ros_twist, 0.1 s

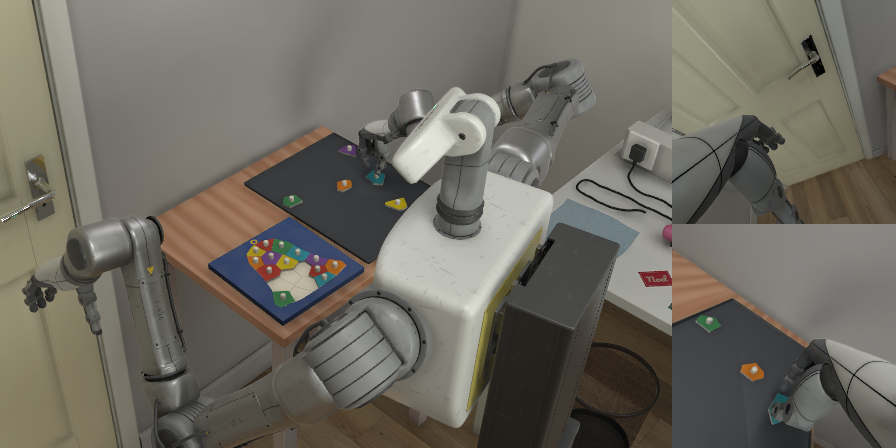R 516 -634 62, 0 1 -100, 96 -28 0, 8, tips 16 33 134, 17 68 135, 7 47 80, -11 43 71. L 635 225 224, 0 0 -100, -100 0 0, 104, tips 9 10 133, 25 -112 135, 6 -113 135, -11 -113 131. Base. Camera -297 971 1341, 38 -68 -63, -86 -51 3

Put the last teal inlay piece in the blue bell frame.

right_twist: {linear: {x: 0.013, y: -0.070, z: -0.057}, angular: {x: 0.03, y: 0.06, z: -0.05}}
right_gripper: {position: 0.008}
right_thumb: {thumb_x: 0.000, thumb_y: 0.000, thumb_z: 0.000}
right_index: {index_x: 0.000, index_y: 0.000, index_z: 0.000}
right_middle: {middle_x: 0.000, middle_y: 0.000, middle_z: 0.000}
right_ring: {ring_x: 0.000, ring_y: 0.000, ring_z: 0.000}
left_twist: {linear: {x: 0.000, y: 0.000, z: 0.000}, angular: {x: 0.00, y: 0.00, z: 0.00}}
left_gripper: {position: 0.104}
left_thumb: {thumb_x: 0.000, thumb_y: 0.000, thumb_z: 0.000}
left_index: {index_x: 0.000, index_y: 0.000, index_z: 0.000}
left_middle: {middle_x: 0.000, middle_y: 0.000, middle_z: 0.000}
left_ring: {ring_x: 0.000, ring_y: 0.000, ring_z: 0.000}
cmd_vel: {linear: {x: 0.000, y: 0.000}, angular: {z: 0.00}}
